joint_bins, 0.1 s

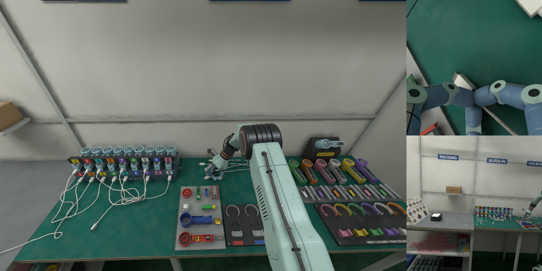R joints 25 56 72 -141 -61 -132, 551 -140 11, 8 52 -85, -12 -84 -52, 1, tips 0 -8 131, 8 4 132, -9 4 131. Torso joints 266. Base. Camera 51 169 731, 71 -38 -59, -47 -88 0

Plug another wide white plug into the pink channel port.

129 126 127 127 125 129 0 128 128 128 127 128 128 129 128 128 128 128 128 128
